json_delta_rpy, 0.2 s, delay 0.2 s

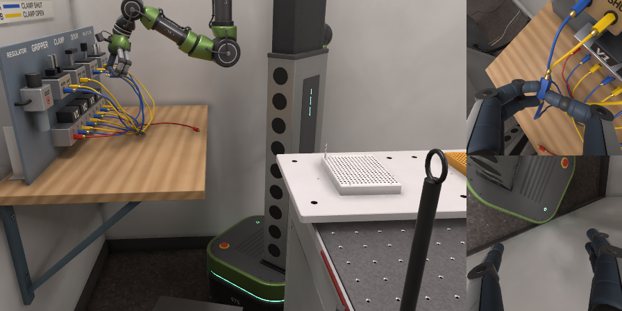R 5 -217 624, 37 16 -92, 78 48 40, 126, tips 0 -75 146, 12 74 147, -12 74 147. L 253 551 1103, -25 40 -88, 96 -4 -29, 3, tips 0 9 126, 12 -13 132, -12 -11 130. Base. Camera -884 1323 1346, 59 -72 -37, -77 -63 -1

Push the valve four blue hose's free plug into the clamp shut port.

{"left": {"position": {"x": 28.0, "y": -16.1, "z": 0.3}, "rotation": {"roll": -0.8, "pitch": 2.5, "yaw": -7.5}, "grip": 0.00, "thumb": {"thumb_x": 0.0, "thumb_y": -0.1, "thumb_z": -0.1}, "index": {"index_x": 0.0, "index_y": 1.0, "index_z": 0.0}}}
